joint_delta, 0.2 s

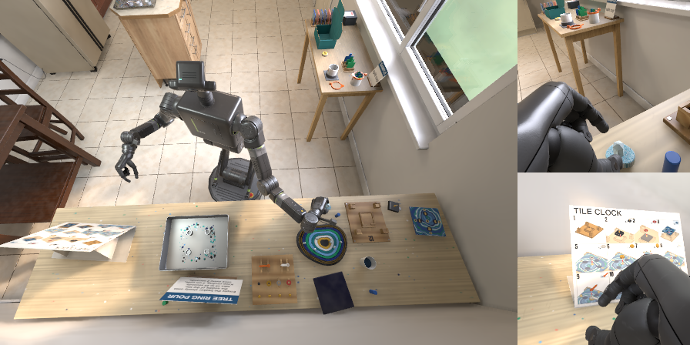R joints -13 38 28 132 55 -52 31, 417 -326 176, 49 48 -72, 87 -28 41, 14, tips 15 26 125, 15 67 125, 7 43 74, -10 40 66, -21 39 59. L joints 35 24 54 73 -75 -108 116, 176 716 79, -27 50 -83, 96 19 -20, 16, tips 15 -25 124, 15 -69 125, 6 -43 74, -10 -40 66, -22 -39 59. Torso joints 304. Base. Camera 560 484 1154, -38 -16 -91, -35 94 -2

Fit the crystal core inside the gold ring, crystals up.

R499500500500500501499501t500499500i500500500m500500500r500500500l500500500 L505489520489483520513499t500500500i501501500m500500499r500500500l500499500 B500500500
